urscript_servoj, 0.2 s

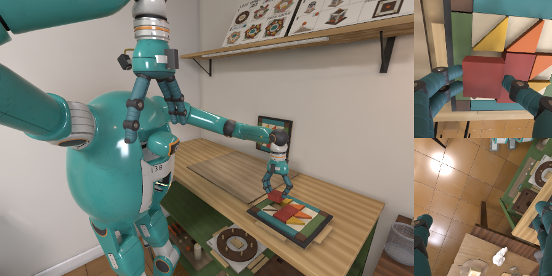R joints 122 84 -70 112 127 -109 -28, 327 -250 451, 0 0 -100, 0 100 0, 126, tips 0 -75 146, 12 74 147, -12 74 147. L joints 62 46 -44 81 -113 92 13, 543 223 82, 7 -6 -100, 89 -45 9, 47, tips 0 32 145, 12 -32 147, -12 -32 147. Torso joints 482. Base. Camera 559 -555 534, -38 88 -28, 92 39 0
servoj([2.1245, 1.4714, -1.2288, 1.9503, 2.2231, -1.8985, -0.4939]) # right
rq_move(0) # right
set_thumb([0.000, -0.075, 0.146]) # right
set_index([0.012, 0.074, 0.147]) # right
set_middle([-0.012, 0.074, 0.147]) # right
servoj([1.0751, 0.7955, -0.7660, 1.4178, -1.9707, 1.6014, 0.2187]) # left
rq_move(160) # left
set_thumb([0.000, 0.032, 0.145]) # left
set_index([0.012, -0.032, 0.147]) # left
set_middle([-0.012, -0.032, 0.147]) # left
set_torso([0.482])
set_base([0.000, 0.000, 0.0000])

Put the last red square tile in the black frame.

servoj([1.0843, 0.7812, -0.7742, 1.3863, -1.9819, 1.5781, 0.1808]) # left
rq_move(190) # left
set_thumb([0.000, 0.022, 0.143]) # left
set_index([0.012, -0.023, 0.146]) # left
set_middle([-0.012, -0.024, 0.146]) # left
